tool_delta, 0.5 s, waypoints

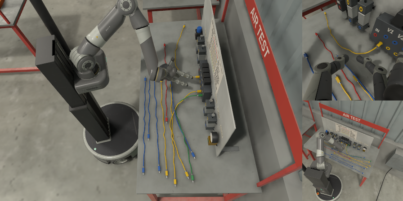R 59 1235 934, 43 68 59, 74 11 -67, 21, tips 0 -23 176, 30 125 157, 0 21 178, -30 125 157. Base. Camera 1368, -7 87 49, 100 8 0

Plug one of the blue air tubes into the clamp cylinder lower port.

R486481523540494445501t500499500i500500499m500499500r500500500 B500500500
